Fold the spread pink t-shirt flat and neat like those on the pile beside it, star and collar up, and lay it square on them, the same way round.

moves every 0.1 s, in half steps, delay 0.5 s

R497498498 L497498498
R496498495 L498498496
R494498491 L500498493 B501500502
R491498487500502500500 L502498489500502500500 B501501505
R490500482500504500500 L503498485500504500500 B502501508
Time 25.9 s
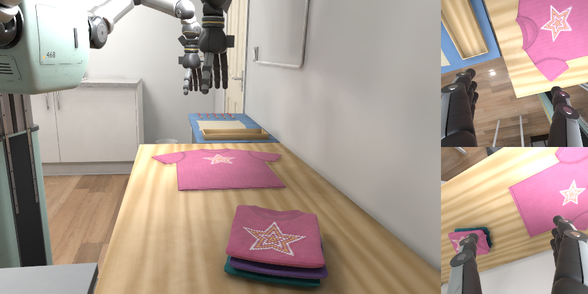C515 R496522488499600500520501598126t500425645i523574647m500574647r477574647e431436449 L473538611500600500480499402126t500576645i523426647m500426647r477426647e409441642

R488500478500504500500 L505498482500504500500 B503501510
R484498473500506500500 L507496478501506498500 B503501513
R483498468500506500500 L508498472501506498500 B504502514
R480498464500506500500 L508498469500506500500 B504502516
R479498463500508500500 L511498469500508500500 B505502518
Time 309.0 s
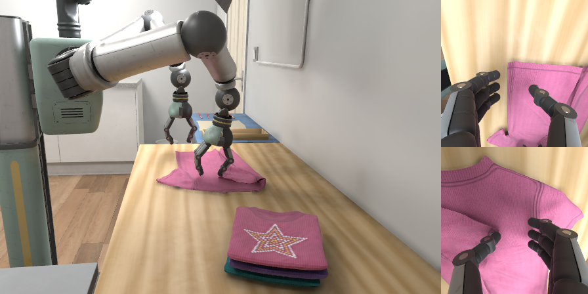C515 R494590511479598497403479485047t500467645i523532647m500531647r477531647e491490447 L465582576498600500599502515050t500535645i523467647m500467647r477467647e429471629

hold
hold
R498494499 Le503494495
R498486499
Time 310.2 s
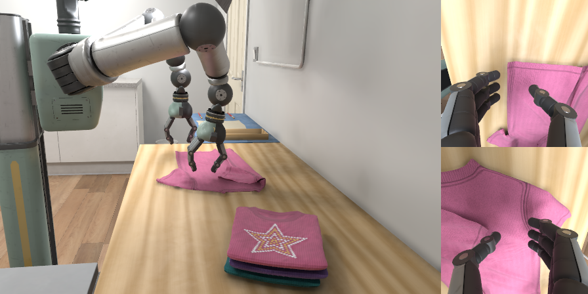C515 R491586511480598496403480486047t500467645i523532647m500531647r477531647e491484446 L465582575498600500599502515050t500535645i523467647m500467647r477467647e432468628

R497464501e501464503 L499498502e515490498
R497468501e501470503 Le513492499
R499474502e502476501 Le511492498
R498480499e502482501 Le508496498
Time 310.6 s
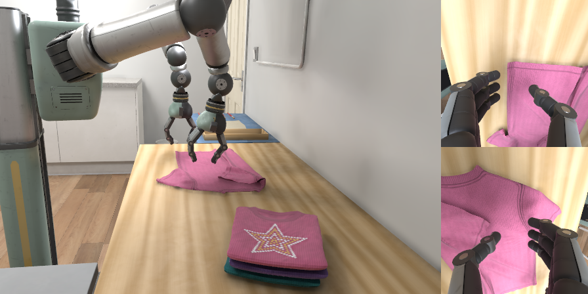C515 R491577511480598496403480486047t500467645i523532647m500531647r477531647e491476446 L465582575498600500599502515050t500535645i523467647m500467647r477467647e435465628

R498486499e501488498
Re502498501
hold
hold
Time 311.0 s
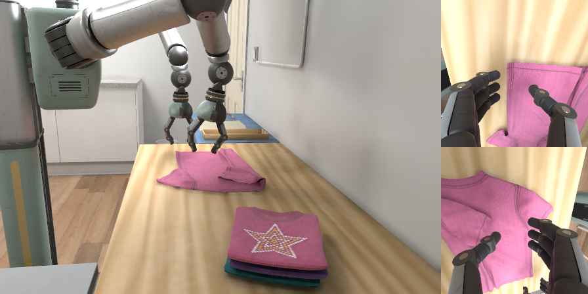C515 R491569511480598496403480486047t500467645i523532647m500531647r477531647e491469447 L465582576498600500599502515050t500535645i523467647m500467647r477467647e438463627

R494500501501500498500t500501500
R478506498502498494500
R461516494502498489500
R453520491503496488500i500499500m500499500r500499500
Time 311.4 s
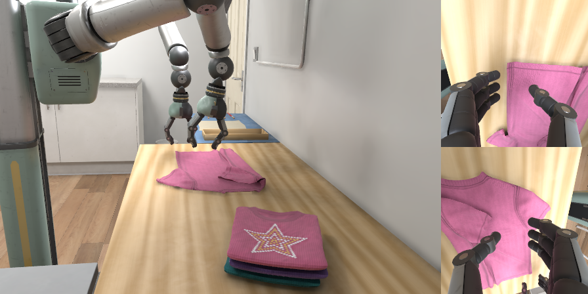C515 R491568510480598496403480486047t500467645i523532647m500531647r477531647e491467446 L465582576498600500599502515050t500535645i523467647m500467647r477467647e439462627

R453520491503496488500t500501500e500508493
R453522491503496488500e501504498
R453522491503496488500t500501500i500499500m500499500r500499500
R453522491502494489500i500499500 L497498501
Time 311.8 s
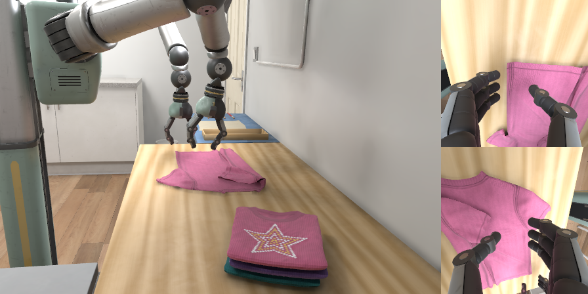C515 R488569510483598497403483485047t500467645i523532647m500531647r477531647e491468445 L465582576498600500599502515050t500535645i523467647m500467647r477467647e439462627

R452520493502496489500
R457520494502498494500
R462518492
R464518493t500501500i500499500m500499500r500499500
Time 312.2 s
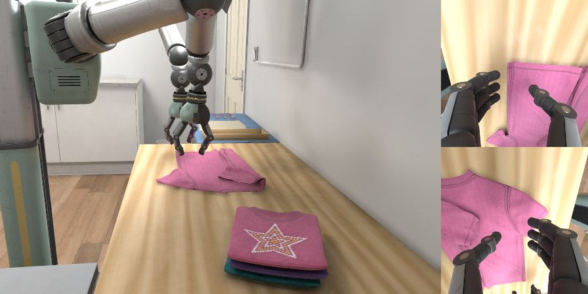C515 R478574508492600499402492481045t500468645i523531647m500531647r477531647e491470444 L465582576498600500599502515050t500535645i523467647m500467647r477467647e439462627

R466516495
R474512495
R482508495
R481508500500498500500e505530503
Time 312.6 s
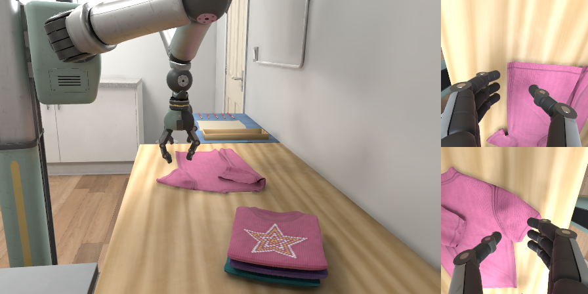C515 R469579507498600500402498479045t500468645i523530647m500530647r477530647e493473446 L465582576498600500599502515050t500535645i523467647m500467647r477467647e439462627

R478508505e509586487
R486506500e499634468
R498504492498502499500e493604467
Re494544487
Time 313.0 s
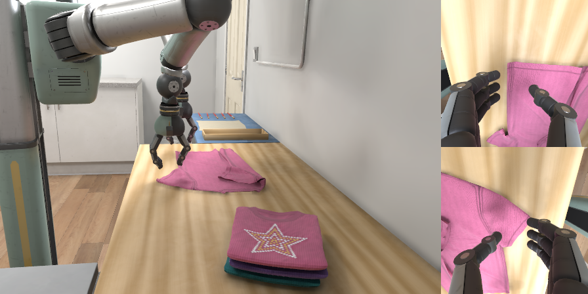C515 R463583505498600500402498479043t500468645i523530647m500530647r477530647e494476448 L465582576498600500599502515050t500535645i523467647m500467647r477467647e439462627

R498498499
hold
Lt500499500m500501500r500501500
R496504500 L497506501i500501500
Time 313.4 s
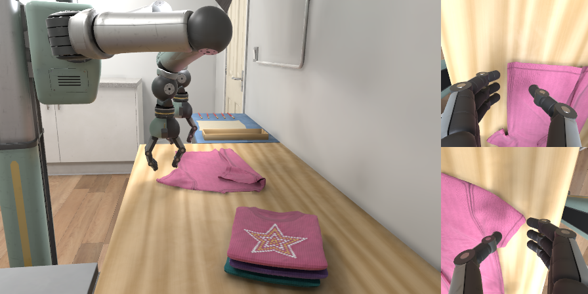C515 R460584505498600500402498478043t500469645i523530647m500530647r477529647e494497444 L465582576498600500599502515050t500535645i523467647m500467647r477467647e438462627

R492512497501500498500 L493516500501496498500
R489518495e500508500 L492524502t500498500m500501500r500501500
R489520495e501502503 L491526503500496500500t500494499i500502500m500503500r500503500
R491518496e501500503 L491524503500496500500t500498500r500502500
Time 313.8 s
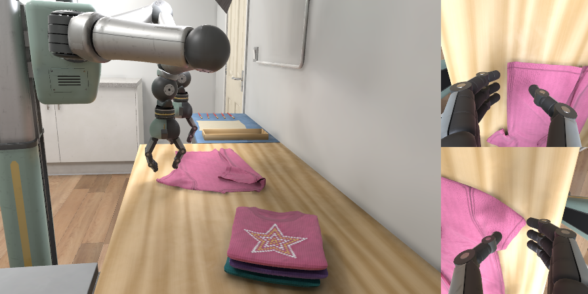C515 R460584505498600500402498479043t500469645i523530647m500530647r477529647e494498444 L465582576498600500599502515050t500535645i523467647m500467647r477467647e439462627

R492518497e500500507 L489524502499496497500t500497500i500502500r500502500
R489520498501500498500e502500508 L490524501499496497500t500499500i500501500
R491518496e502502508 L491524503500496500500t500501500i500502500e505528508
R492512497e501502506 L493516503500496500500t500501500m500501500r500501500e503524507
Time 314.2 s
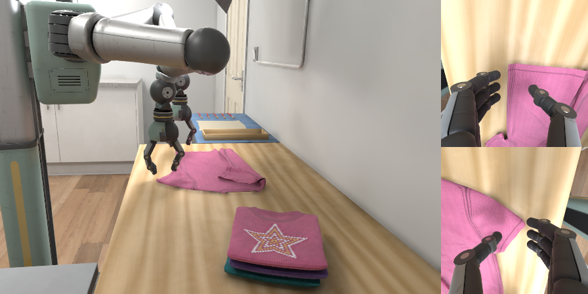C515 R459588504499600500402499479043t500469645i523530647m500530647r477529647e494499444 L464587576499600500598501518046t500532645i523468647m500468647r477468647e440466627

Le499516509
hold
hold
hold
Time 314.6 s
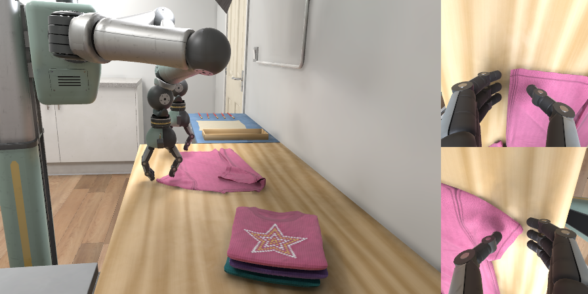C515 R457593503500600500402500478043t500469645i523530647m500530647r477529647e495499446 L462592577499600500598501521043t500530645i523469647m500470647r477470647e441470628

R498500499 L499500502
R498502499 L499504502
R497504501 L498504499
R497504501 L498504499
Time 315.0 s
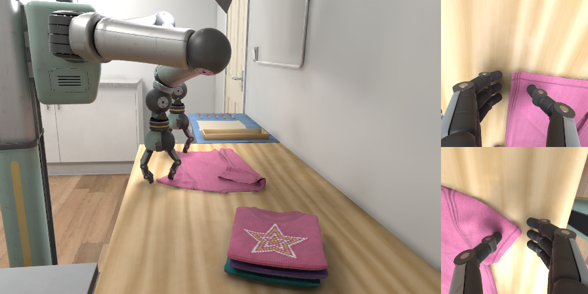C515 R457593503500600500402500478043t500469645i523530647m500530647r477529647e495499446 L461593577499600500598501522043t500531645i523471647m500470647r477471647e441472629

R497504501 L497504501
R497504501 L497504501
R497504501 L497504501
L497506501
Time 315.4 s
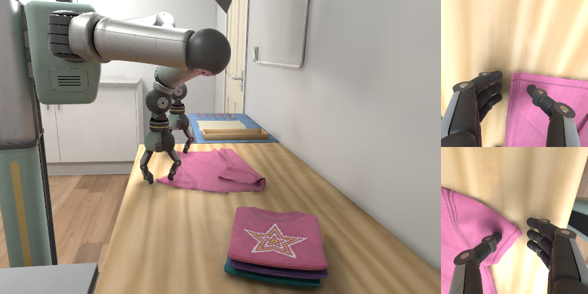C515 R457594503500600500402500479043t500469645i523530647m500530647r477529647e494500445 L462594577499600500598501522043t500531645i523471647m500470647r477471647e441473629

L497504501
Lt500500501
hold
hold
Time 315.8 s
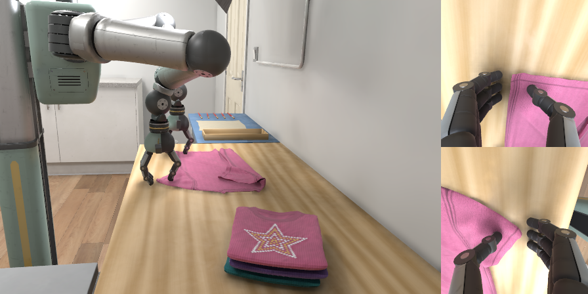C515 R457595503500600501402500479043t500469645i523530647m500530647r477529647e495500446 L462595577500600500598500522042t500531645i523471647m500470647r477471647e441473629

R497502501
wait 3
R497502501498500499500 L497504501500500500500
R497502501499500497500t500502500i500498500m500497500r500498500 L497504501501500498500t500498500i500502500m500502500r500502500
Rt500503500i500499500m500498500 Lt500497500
R500502500t500506499i500497500m500497500r500497500 L500504500t500493498i500503499m500504499r500503499
R503502499t500510498i500495499m500494499r500495499 L502504501t500489497i500505499m500507499r500505499
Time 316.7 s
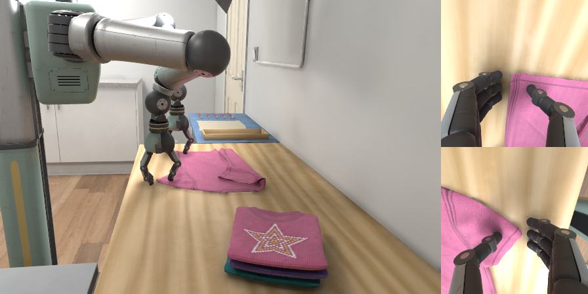C515 R457595503500600501402500479043t500469645i523530647m500530647r477529647e495500446 L462595577500600500598500522042t500531645i523471647m500471647r477471647e441473629

R503502502t500508498 L502504501t500491498m500506499
R503502502t500510498i500494499m500493499r500494499 L502502501t500491498i500505499m500506499r500505499
Rt500509498i500494499m500494499r500494499 L503502502t500496500i500503500r500504500
R500502500i500494499m500495499 Lt500493498i500505499m500505499r500505499
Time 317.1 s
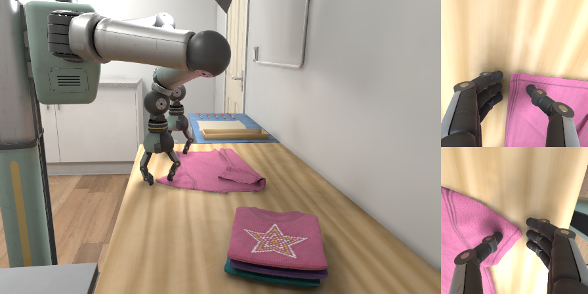C515 R457595503501600500402501479040t500471645i523529647m500529647r477528647e495500447 L462595577502600500598498522039t500528645i523472646m500471647r477473646e441473629

R500502500t500506498i500495499m500495499r500495499 L502502501t500494499m500505500r500505500
R502502501t500505499i500496500m500496500r500496500 L502502501t500494499i500504500m500505500r500505500
R502502501i500496500m500496500r500496500 L502502501i500504500r500504500
R502502501t500503500r500497500 L503504502t500496499i500504500m500504500r500504500
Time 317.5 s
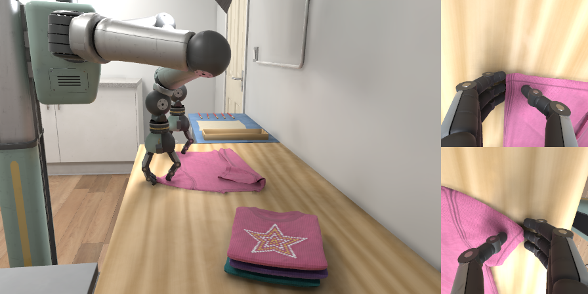C515 R458595503501600500402501479023t500481643i523522645m500522645r477522645e495500446 L463595577501600500598499522023t500519643i523478645m500478645r477478645e441474629

Rt500503500i500497500m500496500r500497500 Lt500496500i500504500m500504500r500504500
R503504502t500503500i500497500r500497500 L503504502i500503500r500504500
Rt500503500i500497500m500497500r500497500 L503504502t500497500i500503500m500504500
R504502500t500503499i500497500m500497500r500497500 L503502502t500496500i500503500m500504500r500504500
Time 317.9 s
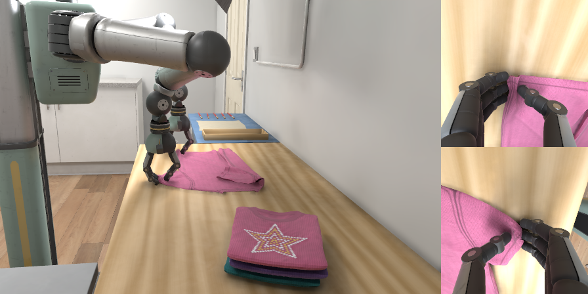C515 R458595503501600500402501479012t500487641i523517645m500517645r477517645e495500446 L463595577501600500598499522012t500513642i523483645m500483645r477483645e441474629

Rt500503499i500497500m500497500r500497500 L503504502t500497499i500503500
R502502501m500497500r500497500 L503504502t500496499i500503499m500504499r500503499
R502504501t500502500i500498500 L503502502i500503499r500503499
R504504500t500503500i500498500m500498500r500498500 L503502502i500503500
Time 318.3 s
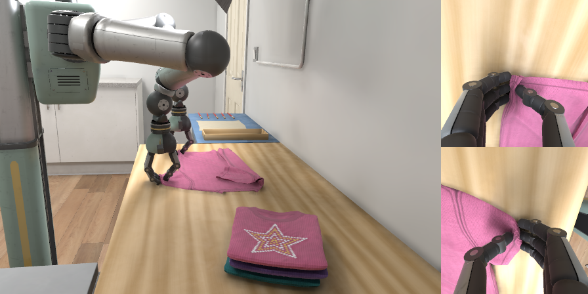C515 R459595504501600500402501478006t500490641i523514645m500513645r477513645e495500446 L464595577501600500598499522005t500510641i523486645m500486645r477486645e442474629

R504502500m500498500 L503504502r500502500
Ri500498500m500497500r500498500 Lt500497499m500504500
Rt500503500i500498500m500496500
Rt500503499r500498500 Lm500505500
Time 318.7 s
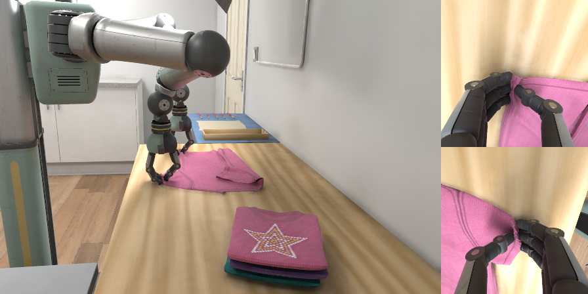C515 R459595504501600500402501478002t500492641i523511644m500511645r477511645e494500446 L465595577501600500598499522002t500508641i523489644m500488645r477490644e442474629

R502504501i500498500 Lt500496499i500502499r500502500
Rt500504499m500495499r500498500
L502504501m500505499
Ri500499500 Li500502500
Ri500499500m500494499r500499500 Lm500506499
Ri500498500r500499500
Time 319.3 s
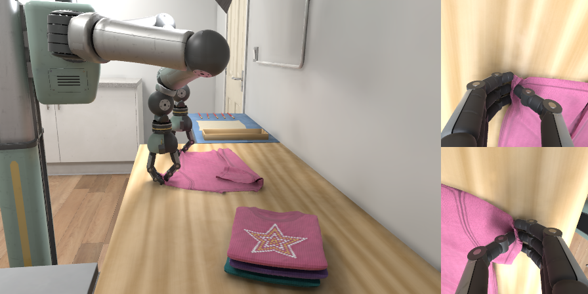C515 R460595504501600500402501479001t500493641i523508645m500512645r477508645e494500445 L465595577501600500598499522002t500507642i523491645m500488645r477491645e442474629

Rt500504498 Lt500495499r500502500
R502502501500500500500m500493499r500499500 L502502501500500500500t500495498i500502499
R504494500501500503500e497488498 L502498501499500502500
R506486502500500504500e499476497 L502494501500500504500t500495498i500503499m500507498r500503499
R506478502500500504500t500505498i500499500m500493498r500499500e499468497 L502490501498500506500
R505476503500498504500e502464497 L502488501498500506500t500494498
R503476502498498506500e500468500 L500488500498500506500m500507498
R508476503498500506500r500499500e498470496 L500488500498500506500
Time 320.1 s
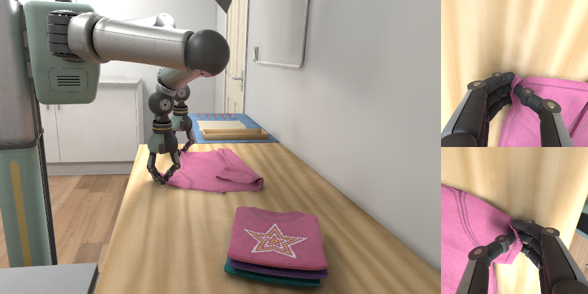C515 R460595504500600500402500479000t500494642i523506645m500512646r477506645e494499445 L465595577500600500598500522002t500507642i523491645m500487646r477492645e441474629

R517474504498500506500m500492498e497464493 L504488500497500508500
R521474504498500506500e497468491 L506492502497500508500i500503499m500508497
R525472506498500506500i500499500 L506492502497500508500t500494497
R523472508498500506500t500506498 L503492502497500508500
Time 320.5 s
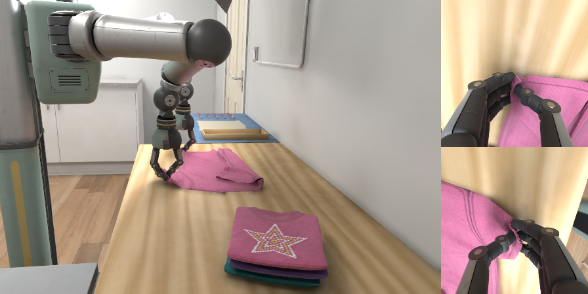C515 R462591504497600500403497478000t500494642i523505645m500512646r477505645e494492444 L466593578496600499597504522001t500507643i523492645m500488646r477493645e441473629

R523470508498500506500r500499500e497466498 L505492503498500506500
R523472505498500506500m500492497e495460504 L505492503500500507500
R525472506498500506500i500499500m500491497e495468504 L506492502499500509500
R525474506497500508500r500499500 L506492502497500508500
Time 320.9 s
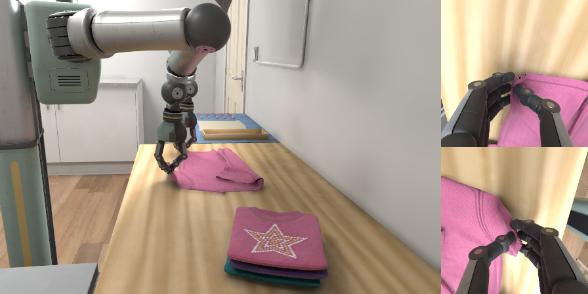C515 R466585505492600499403492478000t500494642i523505645m500511647r477505645e494485442 L467591578490599497597510522001t500507643i523492645m500487647r477493645e442472628

R529476507497500508500 L506494502497500508500
R532480509498500506500t500506498 L508494503498500506500
R532482509498500506500i500499500 L508496503498500506500
R532482509498500506500t500507497 L509496504497500508500
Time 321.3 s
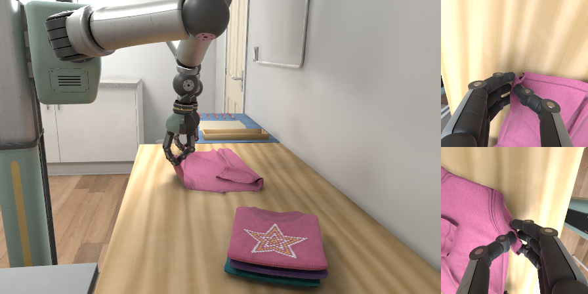C515 R471579506487599497403487478000t500494642i523504645m500512647r477504645e492478442 L469590578484599497596516522001t500507643i523492645m500487647r477493645e442472626

R532482509498500506500m500490496r500499499e501476517 L507496504499500509500
R534482510498500506500m500489496e500466522 L508494503499500509500
R534482510498500506500e502476523 L508494503497500508500
R533486507498500506500 L509496504498500506500
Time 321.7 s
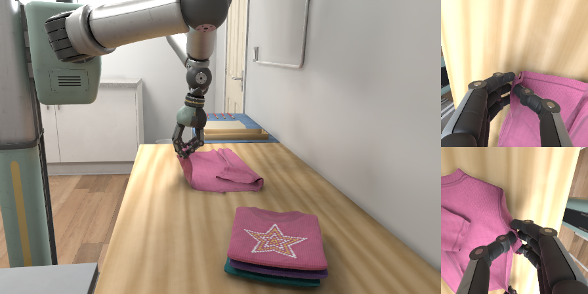C515 R478575508482598496404481478000t500495643i523504645m500512648r477503645e492476443 L471588579479598495595522521001t500507643i523492645m500487647r477493645e443472625

R533496507497500505500 L509498504498500506500
R532506509497500505500 L508500503497500508500e510518488
R531510508498500506500 L506500502497500508500e510526492
R531512508500500504500 L506500502497500508500e511522486
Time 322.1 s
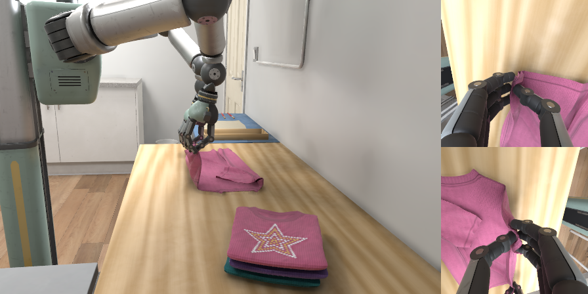C515 R487570510476597495406475479000t500495643i523503645m500512648r477502644e492471447 L473587579471596493593529521001t500507642i523492645m500487647r477493645e445473622

R531512508500500504500 L506500502500500507500e513514480
R531510508498500506500 L508500503500500507500
R532510506498500506500 L508500503497502508500
R531512508498500506500 L505502503497500508500
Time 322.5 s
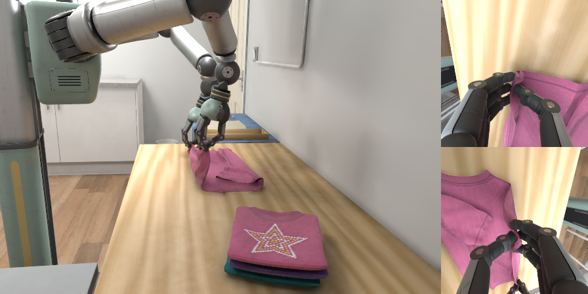C515 R494571511472596493407471479000t500495643i523503645m500512648r477502644e494471452 L475587580467594492592534520001t500507642i523492645m500487647r477493645e447476620

R526516507498500506500 L503502502498500506500
R523520508500500504500 L503502502498500506500
R522524507500500504500 L503502502497500508500
R523522505498500503500 L503502502497500508500
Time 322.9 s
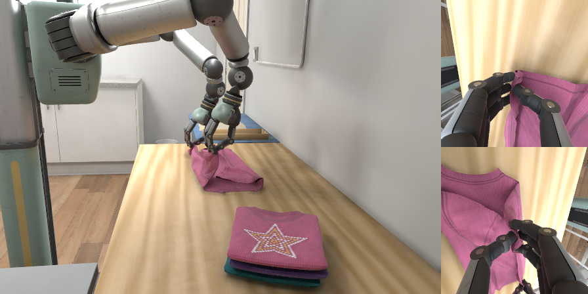C515 R502574513466594493408466479000t500495643i523503645m500512648r477502644e496473458 L477588580460591491589541520001t500507642i523492645m500487647r477493645e449478616

R523524505497500505500 L503502502500500507500
R520522506500500504500 L503502502500500507500
R516520505501500503500 L502502501
R509518504499500502500 L500502500499500502500
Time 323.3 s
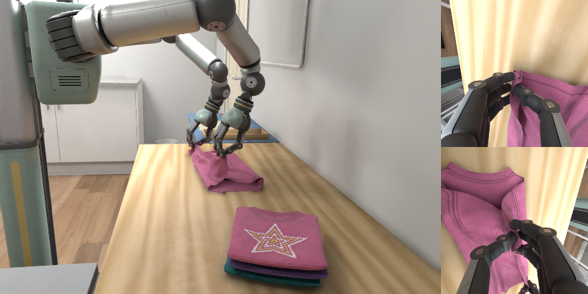C515 R508578514462592492410461480000t500495643i523503645m500512648r477502644e497476465 L479588580455589490587546519001t500506642i523492645m500487647r477493645e451480612

R508516503499500502500 L500500500499500502500
R505514503 L499500502
R502508501 L499500502
hold
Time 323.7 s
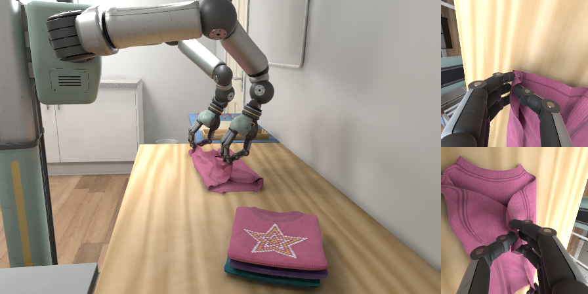C515 R512583515459591491411458480000t500495643i523503645m500512648r477502644e498480473 L480589581451587489584550519001t500506642i523492645m500487647r477493645e453482607

hold
R497498501500500500500
R497498501
hold
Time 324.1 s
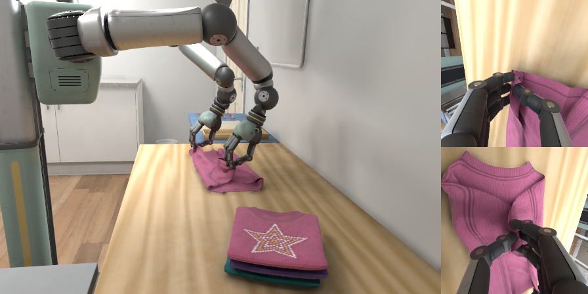C515 R514587516458590491412457480000t500495643i523503645m500512648r477502644e498483476 L480589581450586489584551519001t500506642i523492645m500487647r477493645e454483606

hold
hold
R497498498
hold
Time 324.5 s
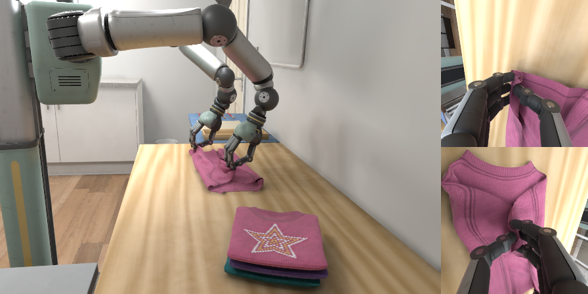C515 R514587516458590491412457480000t500495643i523503645m500512648r477502644e498483476 L480589581450586489584551519001t500506642i523492645m500487647r477493645e454483606

hold
hold
hold
hold
R502498501 L502500501499500502500
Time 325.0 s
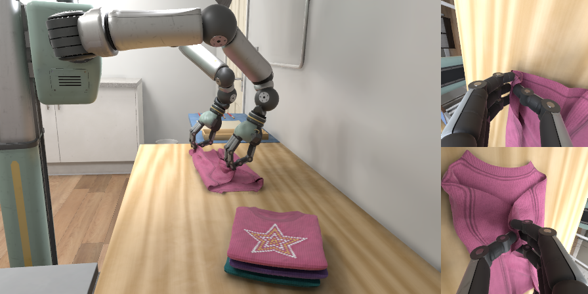C515 R514587516458590491412457480000t500495643i523503645m500512648r477502644e498483476 L480589581450586489584551519001t500506642i523492645m500487647r477493645e454483606

R508500503 L506500502
R511500505499500502500 L506500502499500502500
R511500505 L506500502
R511500505 L506500502499500502500
R508498503 L505498503m500508497r500502499
R503498502 L502498501501500498500t500497499i500501500m500506498r500501500
L502496501502500497500t500503501i500498501m500503499r500497501
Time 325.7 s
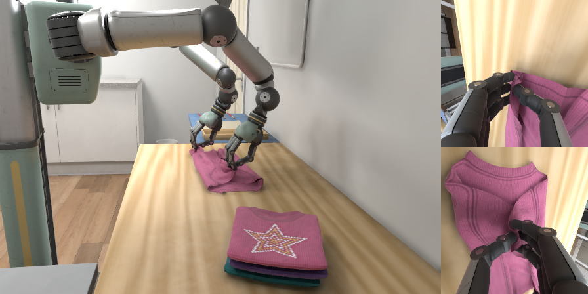C515 R516587516457590491412456480000t500495643i523503645m500512648r477502644e498484479 L482590581449586489584552518001t500506642i523492645m500487647r477493645e454484603

L502496501502500494500t500511503i500492502m500497500r500492502
L499496502501500491500t500508502i500496501m500500499r500495501
L501498503503500488500t500509502i500494501m500496500r500494501
L505498503504500483500t500503501i500498500m500499500r500498500
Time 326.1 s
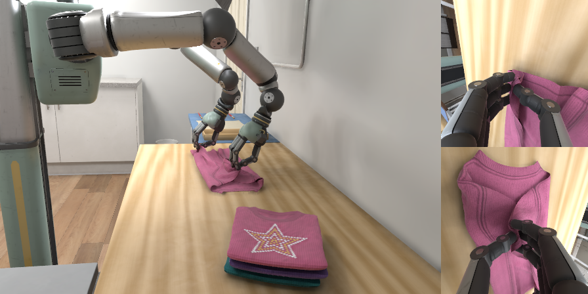C515 R519587517457590490413456480000t500495643i523503645m500512648r477502644e498485482 L484590581449585488583553518001t500506642i523492645m500487647r477493645e455485601

L506498502505500482500t500505500i500496500m500496500r500495500
L505500503505500482500t500502500i500499500m500499500r500498500
L505500503503500481500t500505500i500496500m500496500r500496500
L505500503503500481500t500502500i500498500m500498500r500499500
